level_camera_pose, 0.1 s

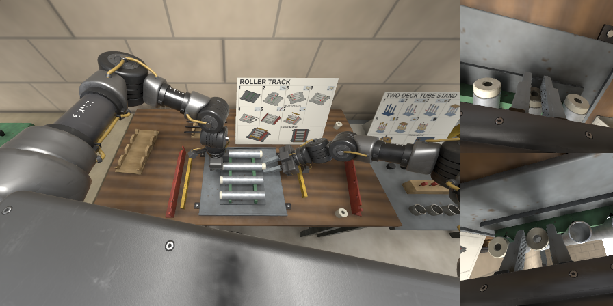R 154 610 322, -79 61 1, -2 0 -100, 31. L -49 612 323, 0 100 0, 1 0 100, 16. Base. Head 10 57. Camera 661, 0 84 54, 100 0 0
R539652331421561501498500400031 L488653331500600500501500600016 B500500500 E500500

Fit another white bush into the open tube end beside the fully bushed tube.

R537652331421561501498500400000
